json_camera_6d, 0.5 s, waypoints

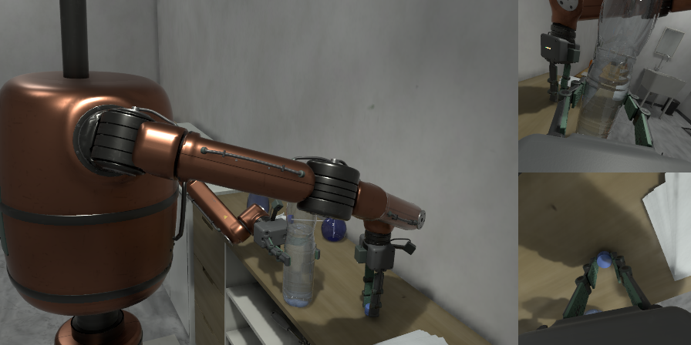R 289 341 1333, -2 95 31, 17 31 -94, 31. L 107 216 1344, 45 29 -84, -89 12 -44, 77. Camera 755, 2 -95 -31
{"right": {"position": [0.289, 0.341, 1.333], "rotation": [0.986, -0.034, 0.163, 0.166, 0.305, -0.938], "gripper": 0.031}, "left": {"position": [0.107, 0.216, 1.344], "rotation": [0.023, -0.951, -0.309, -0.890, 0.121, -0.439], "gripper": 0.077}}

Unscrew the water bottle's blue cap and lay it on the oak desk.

{"right": {"position": [0.288, 0.344, 1.334], "rotation": [0.986, -0.032, 0.164, 0.166, 0.313, -0.935], "gripper": 0.060}, "left": {"position": [0.107, 0.216, 1.344], "rotation": [0.021, -0.952, -0.306, -0.890, 0.121, -0.439], "gripper": 0.074}}
